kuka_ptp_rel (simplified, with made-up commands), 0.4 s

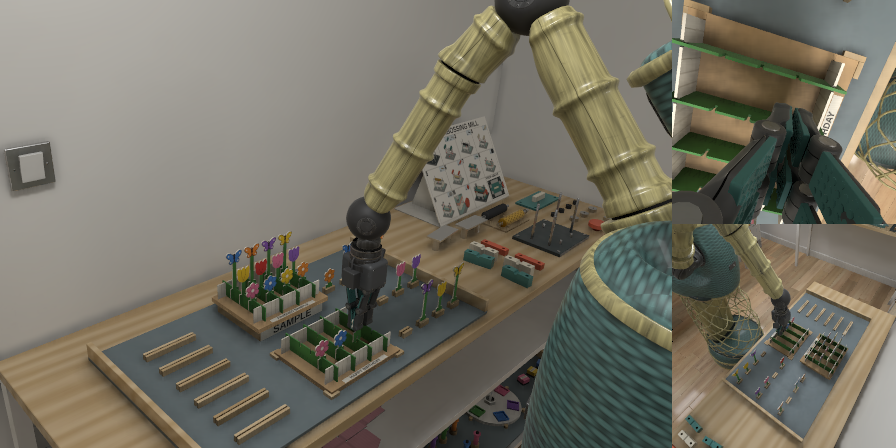R joints 144 9 8 122 -28 -25 126, 616 -204 105, 0 1 -100, -99 17 0, 2. Torso joints 614. Base. Camera 53 749 833, 50 -75 -42, -82 -57 5

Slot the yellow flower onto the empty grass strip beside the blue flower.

PTP_REL {A1 -0.96, A2 -0.38, A3 -0.25, A4 -0.10, A5 0.03, A6 1.01, A7 -0.03}
GRIP(0.0)
